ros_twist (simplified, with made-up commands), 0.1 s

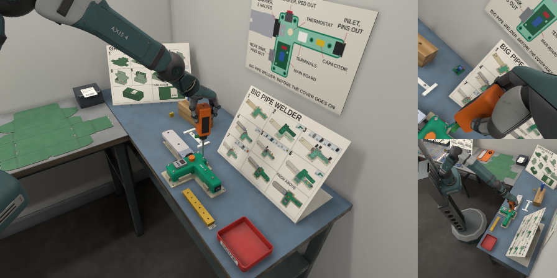R 548 -413 1040, 2 0 -100, 73 -68 1, 36, tips 15 20 124, 20 74 125, 4 70 125. Base. Camera -181 -584 1520, 78 16 -61, 21 -98 1

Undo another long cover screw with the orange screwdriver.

twist: {linear: {x: -0.007, y: 0.004, z: 0.001}, angular: {x: 0.00, y: 0.00, z: 0.00}}
gripper: {position: 0.022}
thumb: {thumb_x: 0.000, thumb_y: 0.000, thumb_z: 0.000}
index: {index_x: 0.000, index_y: 0.000, index_z: 0.000}
middle: {middle_x: 0.000, middle_y: 0.000, middle_z: 0.000}
cmd_vel: {linear: {x: 0.000, y: 0.000}, angular: {z: 0.00}}
